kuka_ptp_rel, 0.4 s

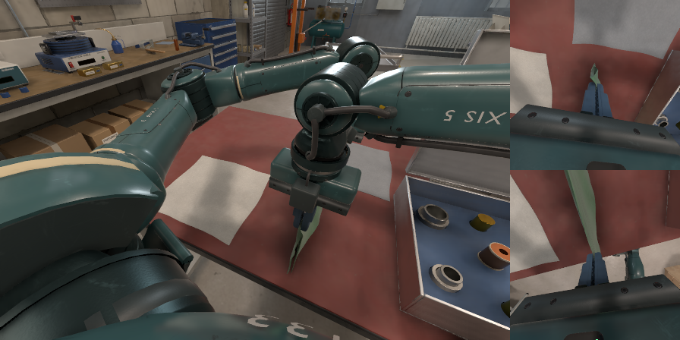R joints 115 -11 -96 91 -65 79 -96, 302 145 124, 1 0 -100, 25 -97 0, 2. L joints 92 41 -79 94 92 -103 66, 488 201 123, 0 1 -100, 23 -97 -1, 2. Torso joints 277. Base. Head 43 40. Camera 91 58 415, 56 52 -64, 68 -73 0

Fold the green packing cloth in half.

R: PTP_REL {A1 0.61, A2 -2.37, A3 1.22, A4 -2.98, A5 0.83, A6 1.28, A7 -0.14}
R: GRIP(3.1)
L: PTP_REL {A1 1.25, A2 1.92, A3 -0.17, A4 0.72, A5 1.08, A6 -0.66, A7 -0.98}
L: GRIP(3.1)
